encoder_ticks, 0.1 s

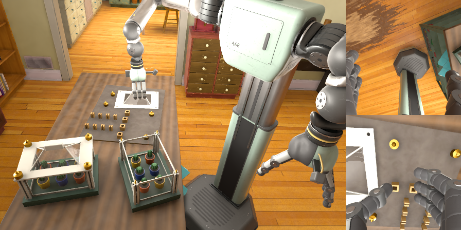R joints 96 90 -119 123 -68 -7 63, 325 -421 158, -1 9 -100, 55 83 7, 32, tips 0 -26 145, 23 24 146, 0 24 146, -23 24 146. L joints 145 60 -140 116 -80 22 -110, 448 382 378, -1 0 -100, 40 -92 0, 126, tips 0 76 145, 23 -74 147, 0 -74 147, -23 -74 147. Torso joints 924. Base. Camera 931 440 847, -56 -56 -61, -74 67 6
3141,3075,691,3445,1276,1963,2767,32,0,-26,145,23,24,146,0,24,146,-23,24,146,3692,2733,455,3363,1139,2296,793,126,0,76,145,23,-74,147,0,-74,147,-23,-74,147,924,0,0,2048

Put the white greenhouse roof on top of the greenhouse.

3118,3148,692,3421,1286,1938,2692,32,0,-26,145,23,24,146,0,24,146,-23,24,146,3692,2733,455,3362,1139,2295,794,126,0,76,145,23,-74,147,0,-74,147,-23,-74,147,924,0,0,2048
